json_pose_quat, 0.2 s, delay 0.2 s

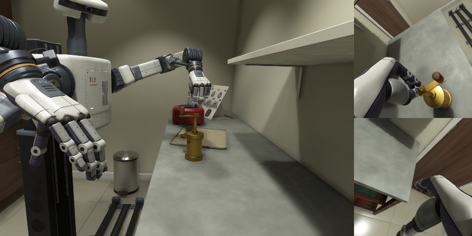R 344 -469 1001, 0 0 -100, 100 0 0, 96, tips 15 -12 123, 21 106 124, 4 106 125, -13 107 122, -28 104 102. L 481 129 1030, 0 0 -100, -45 89 0, 0, tips 15 -39 124, 24 -53 126, 7 -55 125, -10 -42 58, -21 -41 53. Base. Camera 582 -774 1147, -19 96 -19, 98 20 3
{"right": {"position": [0.344, -0.469, 1.001], "rotation": [0.000, -0.707, -0.707, 0.000], "gripper": 0.096, "thumb": [0.015, -0.012, 0.123], "index": [0.021, 0.106, 0.124], "middle": [0.004, 0.106, 0.125], "ring": [-0.013, 0.107, 0.122], "little": [-0.028, 0.104, 0.102]}, "left": {"position": [0.481, 0.129, 1.030], "rotation": [0.001, 0.233, -0.972, 0.000], "gripper": 0.000, "thumb": [0.015, -0.039, 0.124], "index": [0.024, -0.053, 0.126], "middle": [0.007, -0.055, 0.125], "ring": [-0.010, -0.042, 0.058], "little": [-0.021, -0.041, 0.053]}, "base": [0.000, 0.000, 0.000]}

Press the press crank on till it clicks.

{"right": {"position": [0.343, -0.469, 1.000]}, "left": {"position": [0.452, 0.121, 1.088], "gripper": 0.050, "thumb": [0.015, -0.014, 0.125], "index": [0.024, -0.079, 0.126], "middle": [0.007, -0.079, 0.126], "ring": [-0.010, -0.040, 0.066], "little": [-0.021, -0.039, 0.059]}}
